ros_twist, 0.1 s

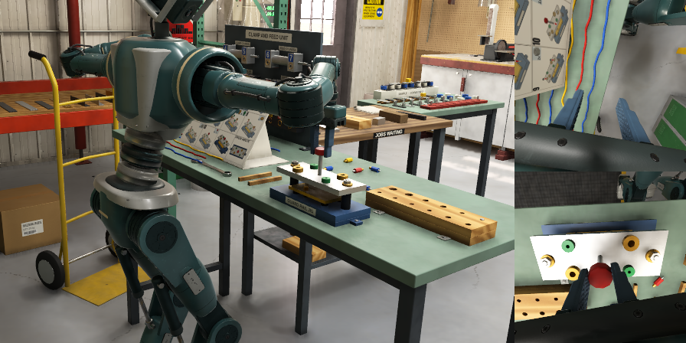R 296 -351 153, 2 1 -100, -18 98 0, 32. L 227 392 181, 0 0 -100, -100 0 0, 50. Base. Camera -678 -1403 506, 57 77 -28, 81 -59 3

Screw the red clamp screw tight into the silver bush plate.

right_twist: {linear: {x: -0.001, y: -0.001, z: -0.026}, angular: {x: 0.00, y: 0.00, z: 0.00}}
right_gripper: {position: 0.001}
left_twist: {linear: {x: 0.000, y: 0.000, z: 0.000}, angular: {x: 0.00, y: 0.00, z: 0.00}}
left_gripper: {position: 0.050}
cmd_vel: {linear: {x: 0.000, y: 0.000}, angular: {z: 0.00}}
